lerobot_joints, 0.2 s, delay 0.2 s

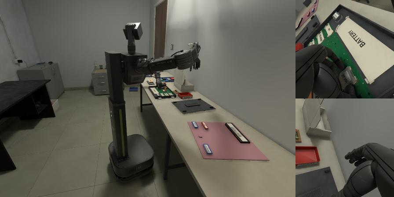R joints 134 70 -116 113 98 -63 18, 491 -264 340, 0 0 -100, 90 44 0, 81, tips 13 -10 103, 18 89 104, 3 90 105, -11 90 102, -24 88 86. L joints 82 52 -114 85 131 -55 -96, 463 227 19, 0 0 -100, 28 96 0, 22, tips 14 -15 90, 14 -62 91, 5 -37 58, -8 -35 52, -18 -34 47. Torso joints 724. Base. Camera -370 -1087 572, 43 81 -41, 89 -46 1
{"right_j1.pos": 133.7, "right_j2.pos": 69.6, "right_j3.pos": -116.0, "right_j4.pos": 113.4, "right_j5.pos": 98.5, "right_j6.pos": -62.8, "right_j7.pos": 17.8, "right_grip.pos": 100, "right_thumb_x.pos": 12.6, "right_thumb_y.pos": -10.5, "right_thumb_z.pos": 103.3, "right_index_x.pos": 17.7, "right_index_y.pos": 89.1, "right_index_z.pos": 104.2, "right_middle_x.pos": 3.3, "right_middle_y.pos": 89.7, "right_middle_z.pos": 105.3, "right_ring_x.pos": -10.5, "right_ring_y.pos": 90.0, "right_ring_z.pos": 102.1, "right_little_x.pos": -23.7, "right_little_y.pos": 87.9, "right_little_z.pos": 85.7, "left_j1.pos": 82.3, "left_j2.pos": 52.1, "left_j3.pos": -113.9, "left_j4.pos": 85.1, "left_j5.pos": 131.3, "left_j6.pos": -55.1, "left_j7.pos": -95.8, "left_grip.pos": 27, "left_thumb_x.pos": 14.0, "left_thumb_y.pos": -15.4, "left_thumb_z.pos": 90.2, "left_index_x.pos": 14.0, "left_index_y.pos": -62.4, "left_index_z.pos": 91.5, "left_middle_x.pos": 5.2, "left_middle_y.pos": -36.6, "left_middle_z.pos": 58.3, "left_ring_x.pos": -8.2, "left_ring_y.pos": -34.6, "left_ring_z.pos": 51.8, "left_little_x.pos": -17.8, "left_little_y.pos": -33.7, "left_little_z.pos": 46.9, "t1.pos": 724.0, "forward.pos": 0.0, "left.pos": 0.0, "turn_left.pos": 0.0}

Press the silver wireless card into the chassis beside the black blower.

{"right_j1.pos": 133.7, "right_j2.pos": 69.6, "right_j3.pos": -116.0, "right_j4.pos": 113.4, "right_j5.pos": 98.5, "right_j6.pos": -62.8, "right_j7.pos": 17.8, "right_grip.pos": 100, "right_thumb_x.pos": 12.5, "right_thumb_y.pos": -10.3, "right_thumb_z.pos": 103.3, "right_index_x.pos": 17.8, "right_index_y.pos": 89.0, "right_index_z.pos": 104.3, "right_middle_x.pos": 3.3, "right_middle_y.pos": 89.6, "right_middle_z.pos": 105.3, "right_ring_x.pos": -10.6, "right_ring_y.pos": 89.9, "right_ring_z.pos": 102.2, "right_little_x.pos": -23.7, "right_little_y.pos": 87.8, "right_little_z.pos": 85.8, "left_j1.pos": 83.6, "left_j2.pos": 53.0, "left_j3.pos": -113.6, "left_j4.pos": 86.7, "left_j5.pos": 130.7, "left_j6.pos": -55.9, "left_j7.pos": -94.4, "left_grip.pos": 28, "left_thumb_x.pos": 14.1, "left_thumb_y.pos": -15.2, "left_thumb_z.pos": 90.2, "left_index_x.pos": 14.0, "left_index_y.pos": -63.3, "left_index_z.pos": 91.2, "left_middle_x.pos": 5.2, "left_middle_y.pos": -36.7, "left_middle_z.pos": 61.4, "left_ring_x.pos": -8.2, "left_ring_y.pos": -33.6, "left_ring_z.pos": 54.2, "left_little_x.pos": -18.0, "left_little_y.pos": -33.7, "left_little_z.pos": 48.5, "t1.pos": 723.9, "forward.pos": 0.0, "left.pos": 0.0, "turn_left.pos": 0.0}
